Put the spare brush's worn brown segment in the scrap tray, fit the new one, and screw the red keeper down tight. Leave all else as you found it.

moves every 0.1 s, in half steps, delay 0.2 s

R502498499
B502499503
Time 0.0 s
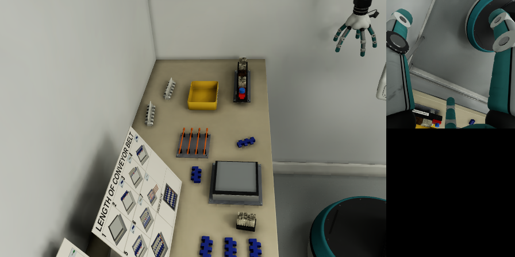C539 R669715658500600500452500412158t500410647i585472647m553573647r447573647l415472647e678571598

B506497511
R499500498 B511494522
B517492534
B523489544
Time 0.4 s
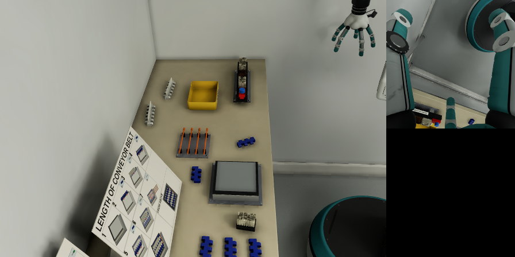C539 R665715659500600500455500411158t500410647i585472647m553573647r447573647l415472647e675571599

B528487554
B533485562
B536484568
B539483573
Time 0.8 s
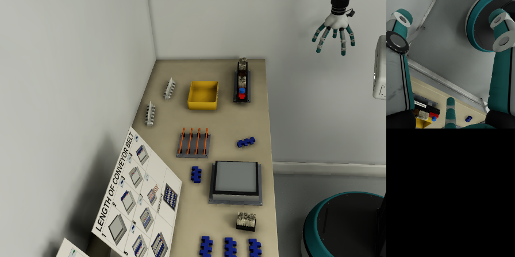C539 R639715662500600500469500405158t500410647i585472647m553573647r447573647l415472647e658571605

B540483578
B542482580
B542482580
B541482579
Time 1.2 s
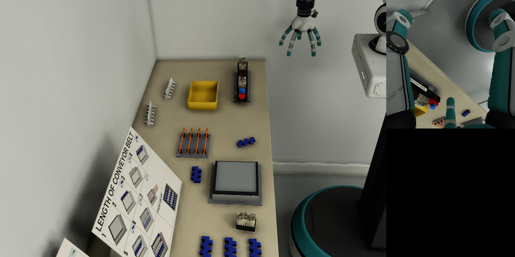C539 R600715660500600500491500400158t500410647i585472647m553573647r447573647l415472647e632571608

B540483576
B537484571
B534485565
B530487557
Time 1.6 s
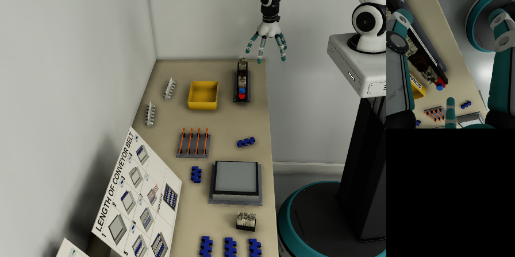C539 R564716649500600500514500401158t500410647i585472647m553573647r447573647l415472647e606571606

B525488548
B519491539
B514493529
B509496517
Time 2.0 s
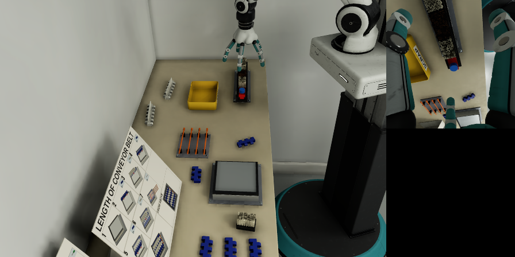C539 R543716639500600500527500404158t500410647i585472647m553573647r447573647l415472647e593571602

hold
hold
hold
hold
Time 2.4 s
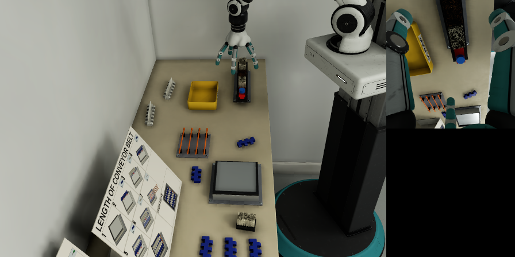C539 R537715635500600500531500405158t500410647i585472647m553573647r447573647l415472647e587571600

hold
hold
hold
hold
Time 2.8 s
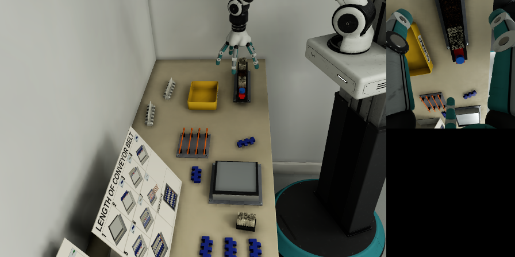C539 R537715635500600500531500405158t500410647i585472647m553573647r447573647l415472647e587571600

R503498498500512500500t500502500i498501500m499498500r501498500l502501500
R502496496500526500500t500506500i494502500m497495500r503495500l506502500
R503496493500548500500t500509500i492503500m495493500r505493500l508503500
R503494493500570500500t500510500i490503500m494492500r506492500l510503500
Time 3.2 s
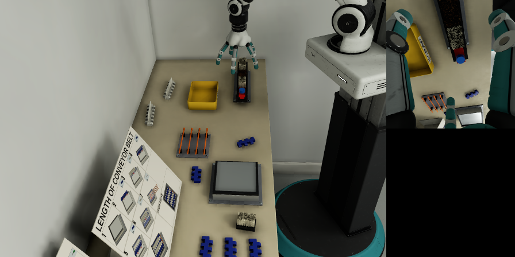C539 R537715634500600500522500403158t500413647i583473647m551570647r449570647l417473647e587571600

R503494491500586500500t500509500i490503500m494492500r506492500l510503500
R504492488500596500500t500507500i490503500m494491500r506491500l510503500
R504492488500598500500t500506500i490503500m494491500r506491500l510503500
R505494489500598500500t500505500i490503500m494491500r507491500l510503500
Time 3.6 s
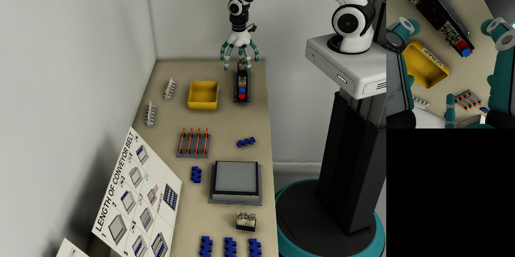C539 R538714633500600500472500404137t500424647i572477647m545562647r455562647l428477647e587570599

R505494489500598500500t500506500i490503500m493491500r507491500l510503500
R502492489500600500500t500507500i490504500m493491500r507491500l510504500
R502492489500600500500t500508500i489504500m493491500r507491500l511504500
R503494491500598500500t500509500i489504500m493491500r507491500l511504500
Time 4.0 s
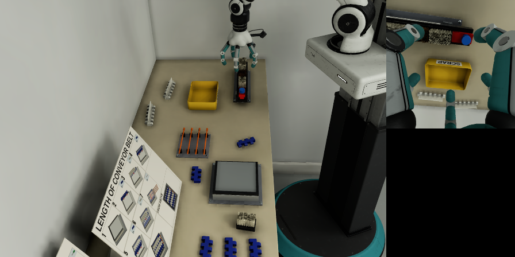C539 R538713630500600500411500455111t500432647i559481647m536550647r464549647l441481647e589569597

R505494489500598500500t500509500i489503500m493491500r507491500l511503500
R505494489500598500500t500509500i489503500m493491500r507491500l511503500
R505492489500598500500t500508500i489503500m493490500r507490500l511504500
R502492489500598500500t500509500i489504500m493490500r507490500l511504500
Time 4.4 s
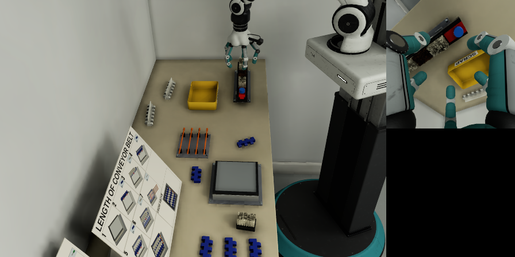C539 R539712628500600500403500526086t500443647i546485647m528539647r472539647l454485647e590568595

R502492489500600500500t500510500i488504500m493490500r507490500l512504500
R503494491500600500500t500511500i488504500m493490500r507490500l512504500
R505494489500598500500t500511499i489504499l511504499
R505494489500598500500t500511499i494502499m496495499r504495499l506502499
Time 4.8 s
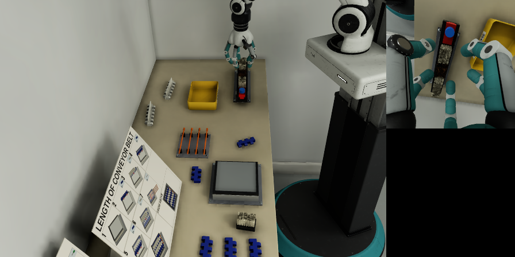C539 R539711626500600500446500584060t500455647i533489647m520528647r480528647l467489647e591567594

R505492489500598500500t500511500i496501500m497496500r503496500l504501500
R503492491501600502500t500512500i498501500m498497500r502497500
R502494489501600502500t500504499i491503497m495492497r505492497l509503497
R504494488500598500500t500517491i474509485m484478485r516478485l527509485
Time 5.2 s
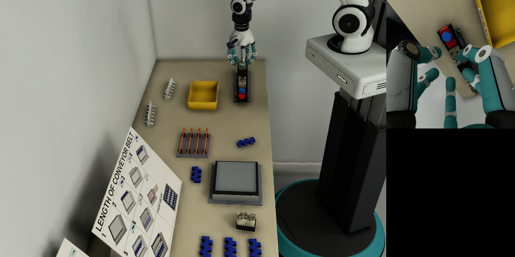C539 R540709624500600500515500599042t500468647i526491647m516522647r484522647l474491647e592565592

R505494489498598501500t500502500i501500500m500501500r499501500l499500500
R503494491500598500500t500506499i495501498m497496498r503496498l505501498
R503494491500592500500t500511495i488504493m493490492r507490492l511504492
R503492491500582500500t500497503i509497504m505507504r495507504l491497504
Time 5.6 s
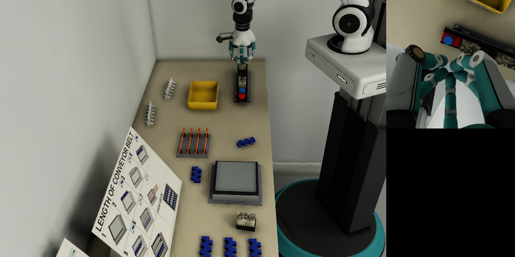C539 R540708622500600500577500564023t500476644i517495643m510514643r490514643l484495643e593565591

R503494493500560500500t500493504
R502496496500538500500
R502498499500518500500
hold
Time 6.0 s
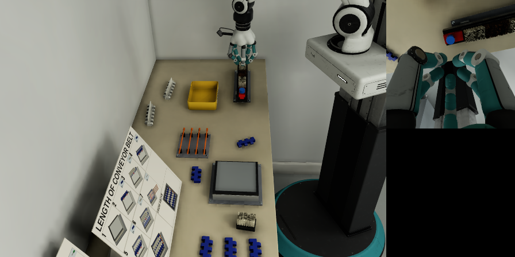C539 R540707620500600500597500523032t500474646i523492646m514519646r486519646l477492646e594564590

Ri501500500m501501500r499501500l499500500
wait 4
R504498499
hold
hold
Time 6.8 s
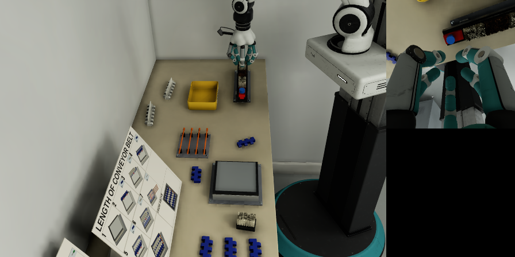C539 R540707620500600500598500521037t500473647i525492646m515521647r484521647l475492647e594564590

hold
R502502499
R502514499e500514500
R503528501e502530499
R501542502e500542500
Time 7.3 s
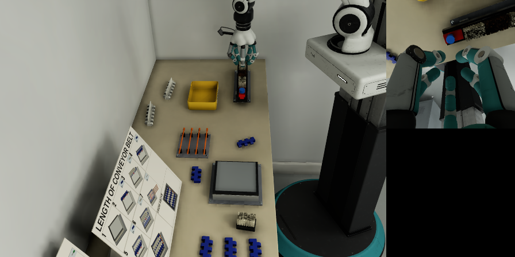C539 R541708620500600500598500521037t500473647i525492646m515521647r484521647l475492647e594565590

R500550500e495546503
R502550499e495546503
R502546499e497544502
R501540502e500542500
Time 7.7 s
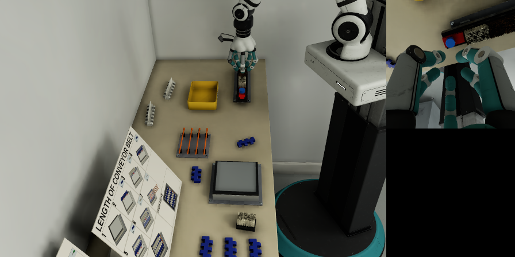C539 R541716620500600500598500521037t500473647i525492646m515521647r484521647l475492647e593572590

R501540502e502542499
R502538499e503542498
R502540499e502542499
R502540499e502542499
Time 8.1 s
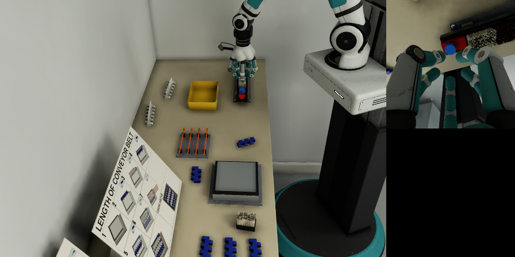C539 R541727620500600500598500521037t500473647i525492646m515521647r484521647l475492647e593584590

R501532502e507538496
R501516502e508524494
hold
hold
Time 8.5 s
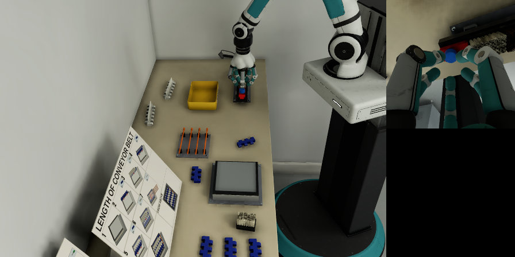C539 R541735620500600500598500521037t500473647i525492646m515521647r484521647l475492647e594591590

R502500499
hold
hold
R502506499
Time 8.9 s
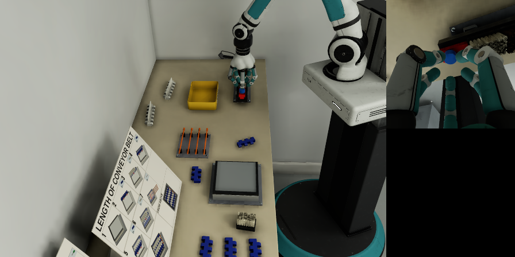C539 R541735620500600500598500521037t500473647i525492646m515521647r484521647l475492647e594591590

R502514499
R500524500
R500530500
R501530502
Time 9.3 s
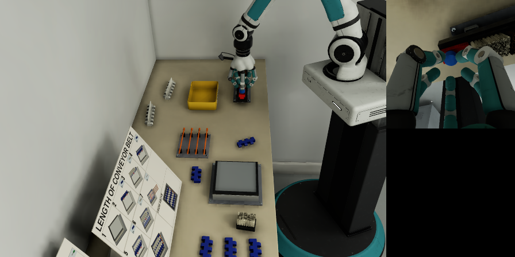C539 R541738620500600500598500521037t500473647i525492646m515521647r484521647l475492647e592593591

R501526502
R502516499
R502506499
R502500499501502502500
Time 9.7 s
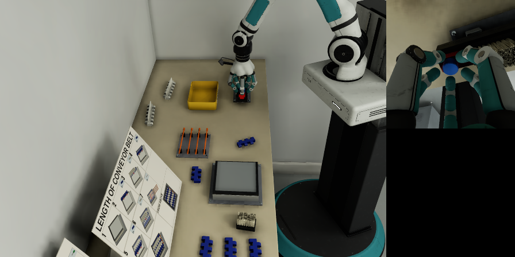C539 R540743620500600500598500521037t500473647i525492646m515521647r484521647l475492647e588595593

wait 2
Rt500501500r501500500
Rt500504500i497501500m498497500r503497500l504501500
R501498502500498500500t500508500i493502500m496494500r505494500l507502500
R501498502500492500500t500510500i490503500m494492500r506491500l510503500
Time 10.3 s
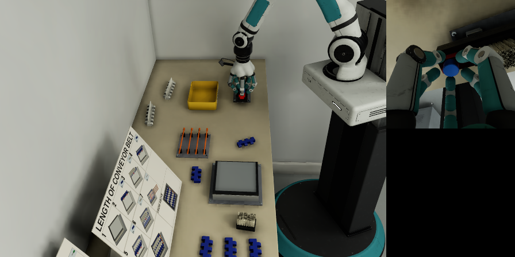C539 R540744620500600500598500520036t500474647i525492646m515521647r485521647l475492647e588595593

R502498499498482501500t500506500i490503500m497496500r503495500l505502500
R502498499500448500500t500500499i495502500m496495500r503495500l506502500
R503500501500414500500t500506497i493502496m495493496r505493496l507502496
R502500499500396500500t500514492i483504489m489484489r513485488l518506489
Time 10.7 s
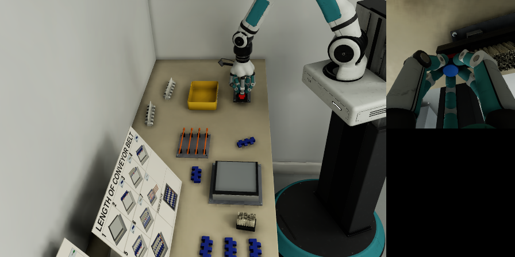C539 R540743620499600500595501530023t500481648i519495648m512516648r488516648l482494647e589595593

R502500499500392500500t500522487i473506480m484477480r518478479l526511480
R502498499500390500500t500522487i471506480m484475479r519477479l527511480
R502498499500390500500i472506480
R502496499500392500500l526511481
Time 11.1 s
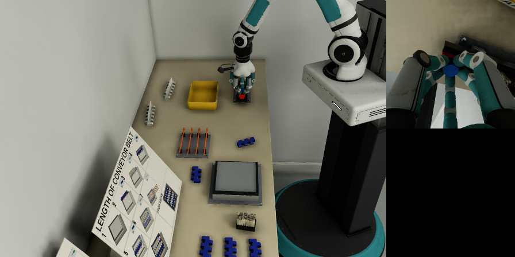C539 R540744620500600500548500588019t500482646i518496646m510515647r489514647l484494646e589595593

R502496499500392500500
R502496499500392500500i472505481
R502496499500392500500
R502496499500392500500
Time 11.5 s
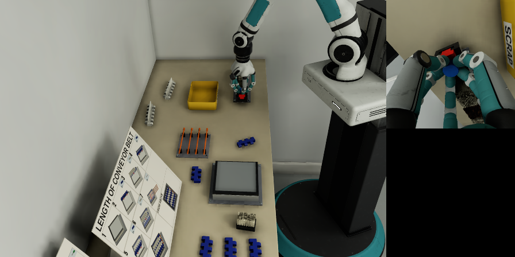C539 R540743620500600500481500598019t500482646i518496646m510515647r489514647l484494646e589595593

R502496499500392500500
R502496499500392500500
R503496498500390500500
R503496498500390500500t500520488i472504481m485475480r520478480
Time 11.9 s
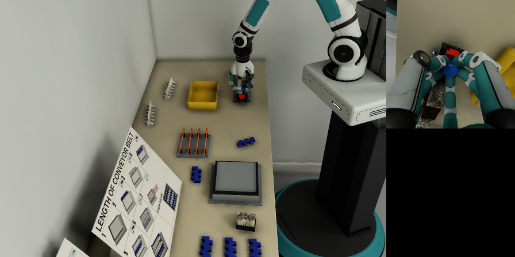C539 R540743620500600500411500546019t500482646i517496646m510515647r489514647l484494646e589595593

R503496498500392500500
R503496498500392500500
R503496498500392500500
R503496498500392500500
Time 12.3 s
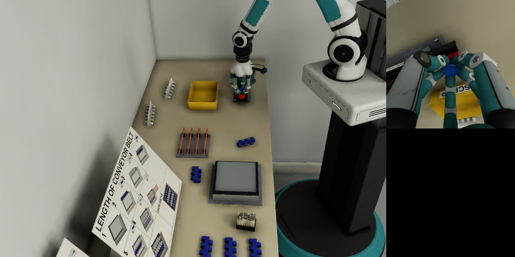C539 R540743620500600500405500469019t500482646i517495646m510515647r490514647l484494646e589595593

R503496498500392500500
R503496498500392500500m485475479l525512481
R503496498500392500500
R503494498500392500500
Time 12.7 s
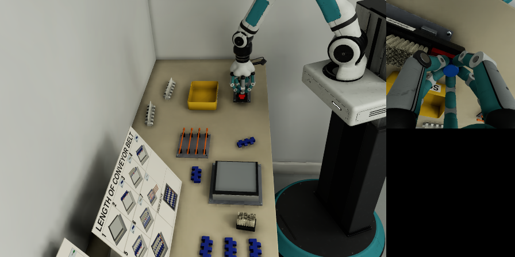C539 R540743620500600500456500410019t500482646i517495646m510514647r490514647l484494646e588595593

R504494499500390500500
R504494499500390500500
R504494499500396500500i471504480l525511481
R504494499500420500500
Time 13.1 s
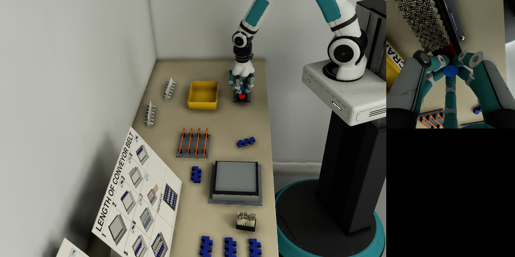C539 R540743620500600500534500406019t500482646i517495646m511514646r490514647l483495646e589595593

R504494499500446500500
R504494499500472500500
hold
hold
